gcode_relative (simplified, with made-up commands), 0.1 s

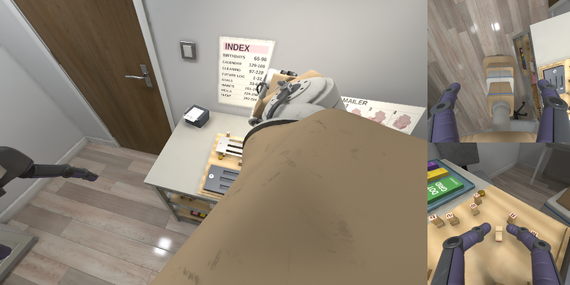R -60 -521 78, -66 48 -58, 59 81 0, 25, tips 0 -21 146, 0 20 147. L 348 -2 408, 0 0 -100, 0 -100 0, 126, tips 0 75 146, 0 -74 147. Base. Head -60 50. Camera 53 -71 698, 32 -56 -77, -87 -50 0

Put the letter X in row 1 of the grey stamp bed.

T1 G91 G1 X0.0 Y0.2 Z-10.7 A0.0 B0.0 C0.0 S25.1
T2 G91 G1 X-0.3 Y0.0 Z0.1
